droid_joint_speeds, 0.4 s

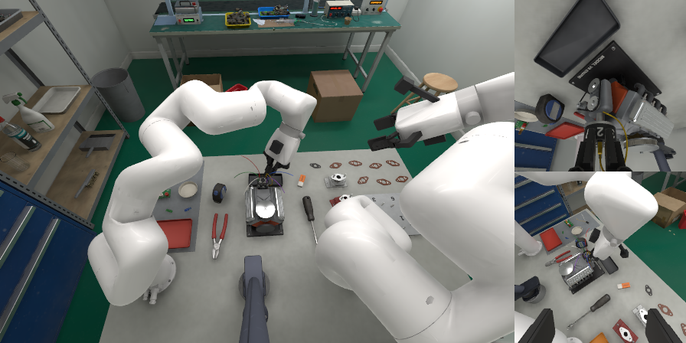R joints -59 -51 2 134 44 118 -98, 271 -327 420, 30 65 -70, 83 -53 -14, 89. L joints 50 41 3 68 2 104 8, 358 -82 165, -39 40 -83, -71 -70 0, 10. Camera -88 -4 797, 57 -3 -82, -6 -100 0

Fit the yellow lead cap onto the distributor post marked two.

[0.00, 0.00, 0.00, 0.00, 0.00, 0.00, 0.00, 0.00, 0.00, -0.24, 0.00, -0.01, -0.03, -0.11, 0.00, 0.49]
